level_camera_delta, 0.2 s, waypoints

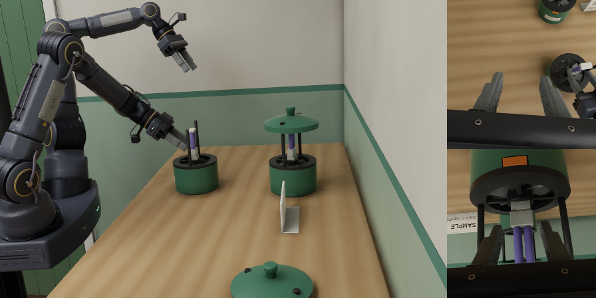R -148 380 1422, 78 62 -13, 16 0 99, 48. L -129 162 1618, 53 82 -23, -39 0 -92, 46. Camera 526, -2 27 96, 100 8 0

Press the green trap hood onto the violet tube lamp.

R480470500500500501500 L501500500500500500500
